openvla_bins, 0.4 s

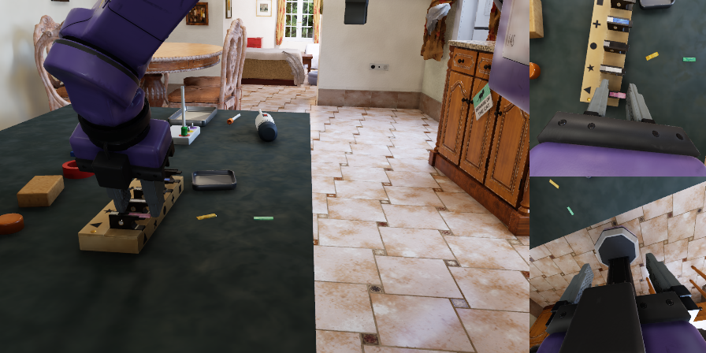R 140 -246 703, -2 94 34, 23 -32 92, 94. L -156 30 574, -4 65 76, 99 13 -6, 32. Camera 284, 2 -94 -34

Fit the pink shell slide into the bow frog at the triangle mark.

128 128 128 128 128 128 255 123 127 128 128 128 129 88
